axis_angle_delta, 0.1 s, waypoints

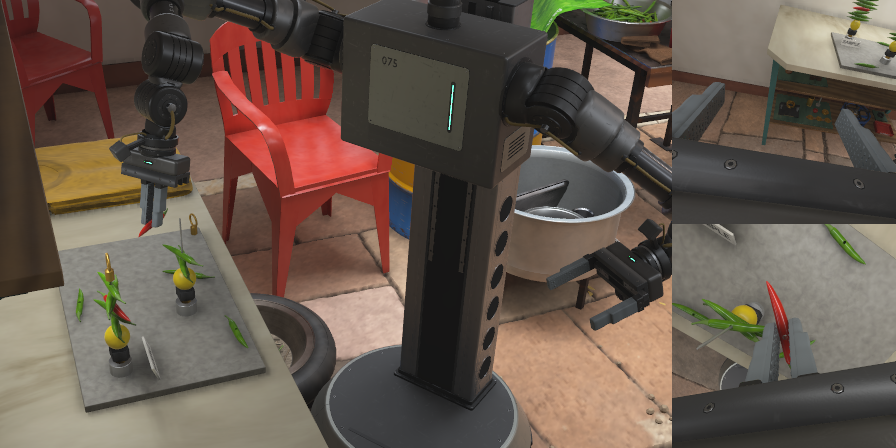R 604 -247 186, 25 5 -97, 18 -98 0, 11. L 397 459 195, 80 -52 -30, -55 -83 -5, 110. Camera 1588 829 1040, -70 -49 -52, -58 81 2

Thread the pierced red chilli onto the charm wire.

right position: -0.5 0.8 1.7; rotation: 0.00 -0.01 1.00 10.2; gripper: 0.9
left position: 0.0 0.1 0.0
